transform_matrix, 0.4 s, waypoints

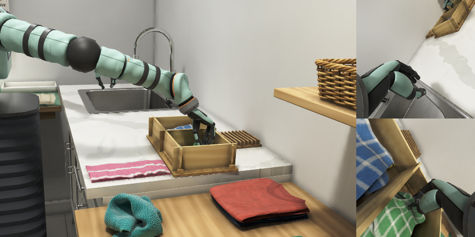R 630 -425 48, -10 -26 -96, 99 -11 -7, 0, tips 10 29 105, 16 41 105, 4 43 106. L 440 181 123, 19 -8 -98, -90 38 -20, 24, tips 13 -21 105, 18 -57 105, 3 -58 105. Base. Camera 167 -1450 443, 33 90 -27, 94 -34 3
right matrix: 0.088 0.991 -0.099 0.630 0.958 -0.111 -0.263 -0.425 -0.272 -0.072 -0.960 0.048; gripper: 0.000; thumb: 0.010 0.029 0.105; index: 0.016 0.041 0.105; middle: 0.004 0.043 0.106
left matrix: -0.392 -0.901 0.186 0.440 -0.920 0.383 -0.083 0.181 0.004 -0.203 -0.979 0.123; gripper: 0.024; thumb: 0.013 -0.021 0.105; index: 0.018 -0.057 0.105; middle: 0.003 -0.058 0.105
base: 0.000 0.000 0.000

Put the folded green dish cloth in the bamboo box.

right matrix: 0.088 0.993 -0.083 0.629 0.958 -0.107 -0.265 -0.425 -0.272 -0.056 -0.961 0.041; thumb: 0.014 0.047 0.099; index: 0.016 0.031 0.101; middle: 0.004 0.038 0.103
left matrix: -0.392 -0.901 0.185 0.440 -0.920 0.383 -0.084 0.181 0.005 -0.203 -0.979 0.123; index: 0.018 -0.058 0.105
